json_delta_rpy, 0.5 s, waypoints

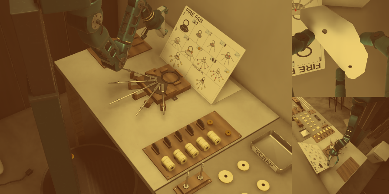R 472 309 227, 52 60 -60, -28 79 55, 81, tips 0 -52 152, 37 21 153, -45 26 153. Base. Camera -40 -1200 1324, 20 67 -71, 96 -27 1

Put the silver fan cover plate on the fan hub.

{"arm": {"position": {"x": -40.4, "y": -125.8, "z": -24.2}, "rotation": {"roll": -35.0, "pitch": 2.7, "yaw": 15.6}, "grip": 0.45, "thumb": {"thumb_x": 0.0, "thumb_y": 3.4, "thumb_z": -0.6}, "index": {"index_x": -9.3, "index_y": -5.6, "index_z": -1.7}, "middle": {"middle_x": 4.3, "middle_y": -2.6, "middle_z": -0.1}}}
